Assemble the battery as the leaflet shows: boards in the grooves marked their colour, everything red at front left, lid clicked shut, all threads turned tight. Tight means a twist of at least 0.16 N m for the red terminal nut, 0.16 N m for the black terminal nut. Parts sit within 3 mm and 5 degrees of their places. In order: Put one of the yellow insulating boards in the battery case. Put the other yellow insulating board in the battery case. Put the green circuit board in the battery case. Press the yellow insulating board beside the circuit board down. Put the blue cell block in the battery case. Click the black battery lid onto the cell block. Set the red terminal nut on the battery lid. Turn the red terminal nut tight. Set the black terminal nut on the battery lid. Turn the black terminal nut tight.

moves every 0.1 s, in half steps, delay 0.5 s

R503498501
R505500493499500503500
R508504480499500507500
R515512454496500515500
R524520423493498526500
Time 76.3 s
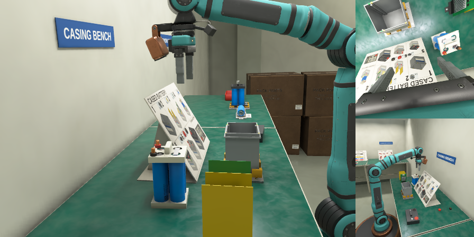C512 R505522487500600500474500403110

R532530397490498534500
R538534378488498539490
R541538370487498542500
R542538365487498542474
R544538364488498539500
R544536364489498537479
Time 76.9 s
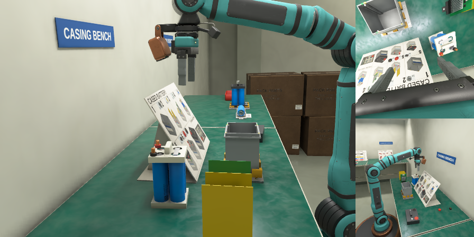C512 R507525480492600498474496403110

R545536366492498533500
R545536366495498530478
R547534365499498525500
R549534364504498522484
R549534364508498521500
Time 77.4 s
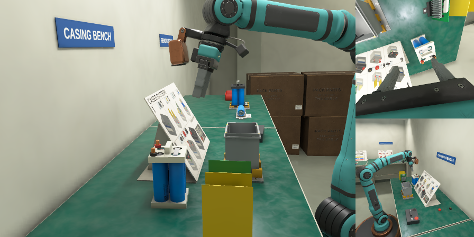C512 R515532455467594492478484404072

R548536367512498519496
R547540370517500516500
R546544372521504516500
R544548378525506514500
R542548383527508513500
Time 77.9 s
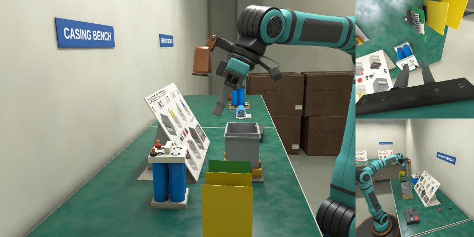C512 R523539429450586491483480404024

R536544402524508513500
R530534425518506509500
R520520454512504505500
R512508479
R507502492503500501500
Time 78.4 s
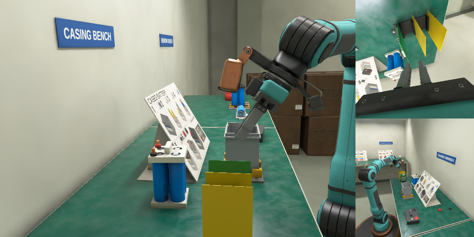C512 R532548405441581503483490402020

hold
hold
hold
hold
hold
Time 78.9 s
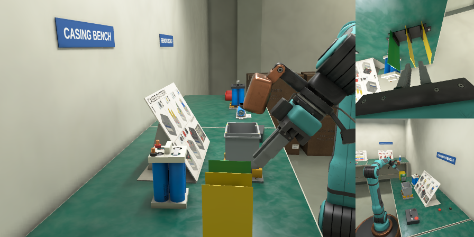C512 R536553393437577513479500402020

hold
R504494503
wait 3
R501498502
R495498498
R483500493
R462502483
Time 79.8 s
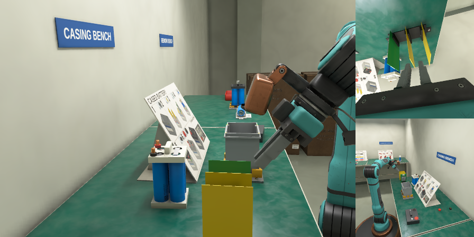C512 R536553393437577513480500402020

R445506474
R428508467
R423512462
R430514468
R446520476
R466526486
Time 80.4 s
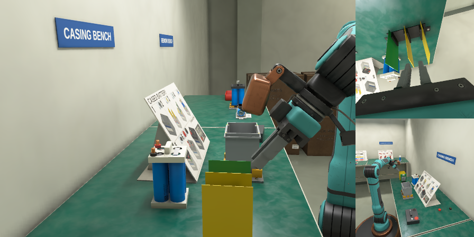C512 R533553391437577513480500402020

R484528495
R496526497
R502520499
hold
R503504501
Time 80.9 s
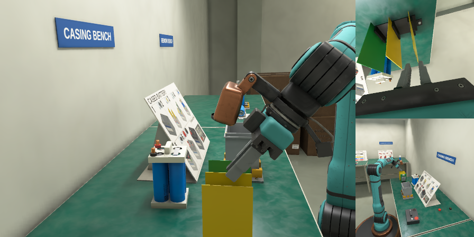C512 R520557385438577513480500402020

hold
hold
hold
R503498501500500500480
hold
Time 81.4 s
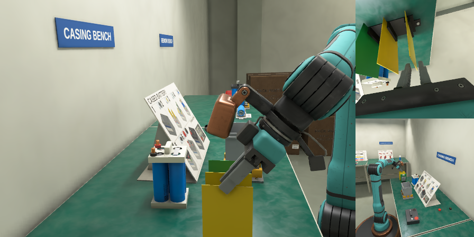C512 R518561384437577513480500402020

hold
hold
hold
hold
R504486503
R504474503
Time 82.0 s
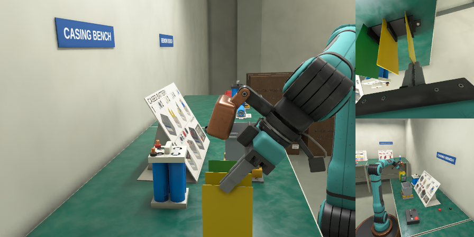C512 R518561384437577513480500402001

R504448503
R504424503
R503400505
R504384507
R504370513
R506362521499498498500
R511360535
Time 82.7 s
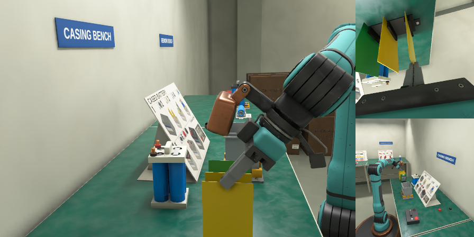C512 R518557384437577513480500402001

R516364550500498496500
R524376571
R530392592
R535418612499500498500
R541442627498500496500
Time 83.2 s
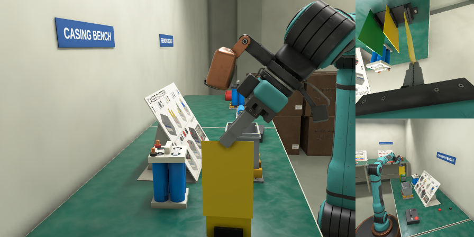C512 R519535386438577513480500402000

R542464638
R542476642500502496500
R543488644
R543496644500502496500
R543502646
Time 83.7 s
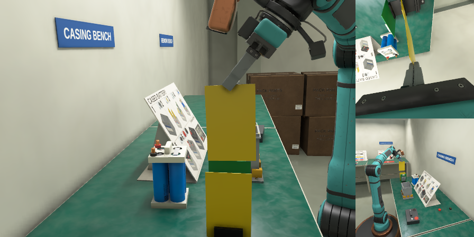C512 R523514401439579512481500402000

R543504649
R543506649499502498500
R542510647500502496500
R541516645
R542520642
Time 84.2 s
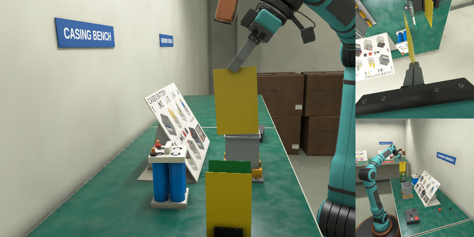C512 R530511428442580512480500402000

R540524639501500497500
R538524631
R531526607501500497500
R523526582
R514526551
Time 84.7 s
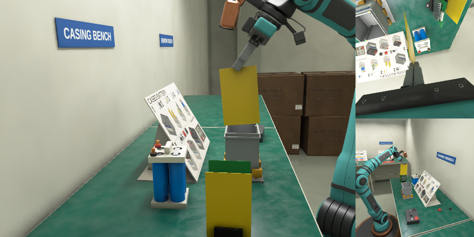C512 R538513457444582512480500402000

R507526528
R504522512
R502516504
hold
hold
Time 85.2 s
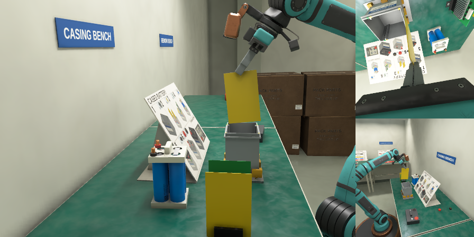C512 R544518479445583511480500402000

hold
hold
hold
R501500497
R500500496
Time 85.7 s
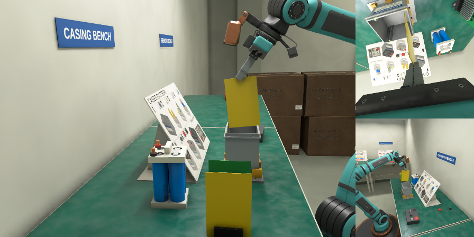C512 R544522481445583512480500402000

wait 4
R502504499497500499500
R502510499
R502516499
R500518500500500500500
R500516500
R501514497
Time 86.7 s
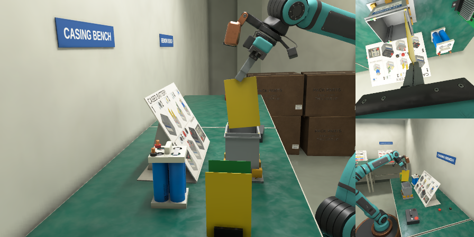C512 R544522481445583512480501402000

R500508496
R499506494
R497502495
R494502496
R490502498
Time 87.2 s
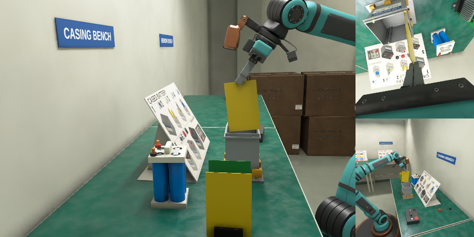C512 R544525481445583511480500402000

R489502501
R496504500502500504500
R504506498501500506500
R513508496503500510500
R518508496502500513500
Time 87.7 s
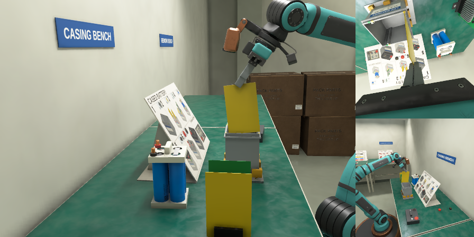C512 R543527480445583511480500402000

R521508496503500514500
R521506496503500514500
hold
hold
R504500498
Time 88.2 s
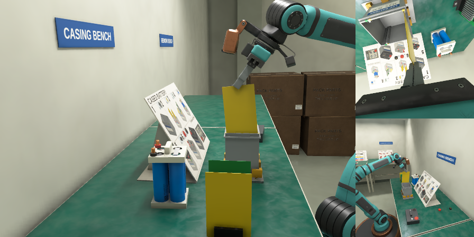C512 R543528480443581512480500402000

hold
hold
R502508499
R502522499
R502544499
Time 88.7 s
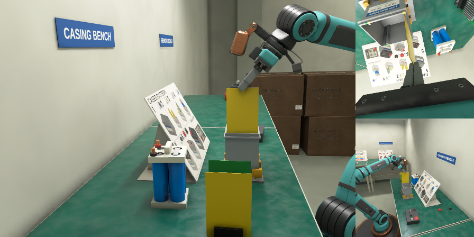C512 R546529480437577513480500402000

R502564499
R502580499
R502590499
R502592499
R502590499
R502580499
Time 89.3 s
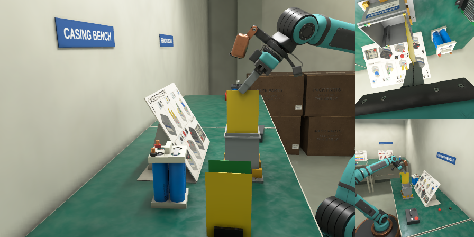C512 R546533480437577513480500402000

R502566499
R501548497
R502534499
R501524497
R502514499
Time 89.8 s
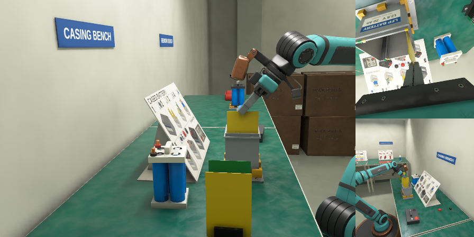C512 R546550480437577513480500402000

R502508499
hold
hold
hold
R500500500500500500512
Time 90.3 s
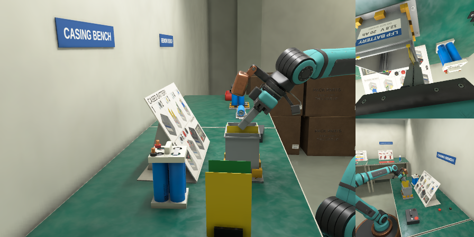C512 R546559480437577513480500402000

hold
hold
hold
R501498497
hold
hold
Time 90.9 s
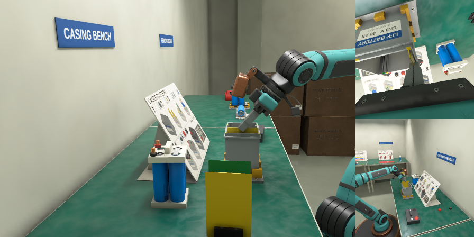C512 R546560480437577513480500402013

hold
R500486500
R499470498
R496446488
R493432472497498499500
R482440437490496498500
